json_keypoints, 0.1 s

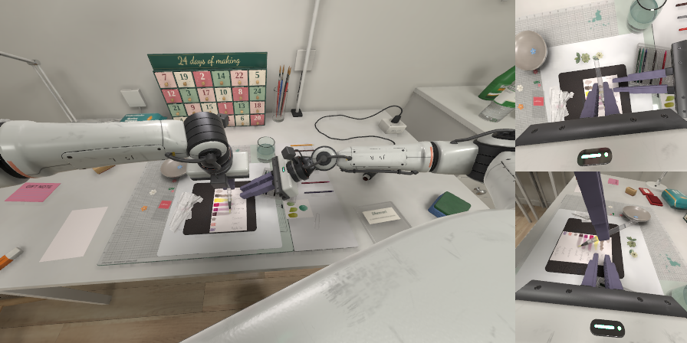R 447 -112 26, 30 77 -56, 93 -36 0, 14. L 459 -67 71, 32 -11 -94, -32 -95 0, 12. Base. Head -22 49. Camera 142 -30 483, 61 -25 -75, -38 -92 0
{"right": {"points": [411.0, -204.1, 94.1, 430.7, -105.5, 26.4, 462.6, -117.7, 26.5]}, "left": {"points": [420.9, -53.4, 184.0, 454.4, -81.6, 71.2, 464.5, -51.7, 71.1]}, "base": [0.0, 0.0, 0.000], "head": [-0.391, 0.851]}

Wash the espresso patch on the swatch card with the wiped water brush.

{"right": {"points": [410.5, -204.3, 92.2, 429.9, -106.0, 24.0, 461.8, -118.2, 24.0]}, "left": {"points": [421.2, -52.3, 193.0, 455.1, -79.4, 80.2, 464.5, -51.9, 80.1]}, "base": [-0.1, 0.0, 0.000]}
